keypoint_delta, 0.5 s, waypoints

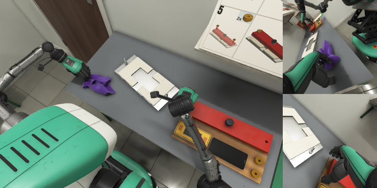R 109 694 290, 0 100 -3, 44 2 90, 80, tips 15 -1 125, 21 94 125, 4 94 126, -13 95 122, -27 92 108. L -415 752 495, 2 100 3, -89 1 45, 45, tips 15 -17 124, 21 -77 126, 4 -77 125, -13 -77 121, -28 -80 109. Base. Camera 783, -9 89 44, 100 10 0

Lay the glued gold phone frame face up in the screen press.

R500418499501501501501500502t500501500m500500500r500500500l499503498 L499417500498501503506501499t500500500i500500500m500500500r500500500l500500500
